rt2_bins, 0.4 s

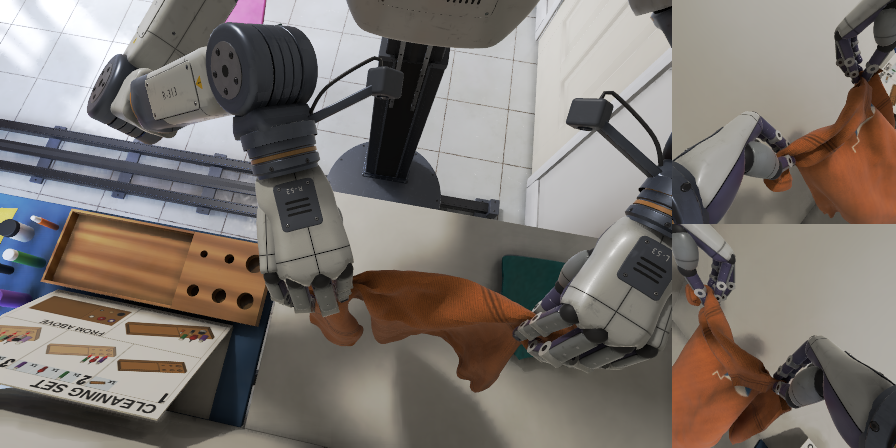R 549 -59 490, 38 18 -91, 82 39 42, 0, tips 15 34 124, 22 48 125, 6 49 126, -12 47 122, -28 49 109. L 550 140 491, 38 -18 -91, -82 39 -42, 0, tips 16 -37 125, 22 -51 126, 6 -52 126, -12 -47 122, -27 -49 109. Base. Camera 600 -39 893, -29 -8 -95, -19 98 -2

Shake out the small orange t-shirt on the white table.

0 128 128 128 128 128 128 255 128 128 128 128 128 128 128 128 128 128 128 128 128 128 128 128 128 128 128 128 128 255 128 128 128 128 128 128 128 128 128 128 128 128 128 128 128 128 128 128
